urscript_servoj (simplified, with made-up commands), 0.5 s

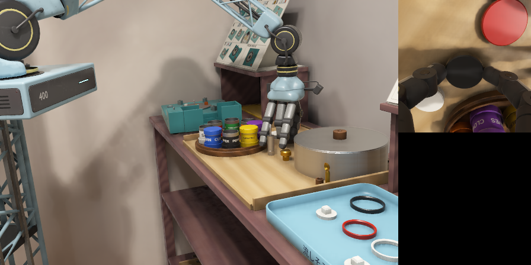R joints -58 64 -45 89 55 51 106, 709 354 41, 0 0 -100, -41 -91 0, 47, tips 0 -36 176, 30 110 169, 0 34 178, -30 110 169. Torso joints 562. Camera 700 -925 402, -20 95 -26, 98 18 -7
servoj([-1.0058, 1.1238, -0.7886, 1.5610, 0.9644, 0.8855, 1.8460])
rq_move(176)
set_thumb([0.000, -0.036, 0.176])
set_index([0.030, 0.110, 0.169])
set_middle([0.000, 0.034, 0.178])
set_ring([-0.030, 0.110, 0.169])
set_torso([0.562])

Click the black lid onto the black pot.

servoj([-1.0811, 0.9473, -0.8468, 1.7122, 0.8710, 0.9085, 1.7290])
rq_move(201)
set_thumb([0.000, -0.025, 0.174])
set_index([0.030, 0.100, 0.175])
set_middle([0.000, 0.018, 0.174])
set_ring([-0.030, 0.098, 0.175])
set_torso([0.561])
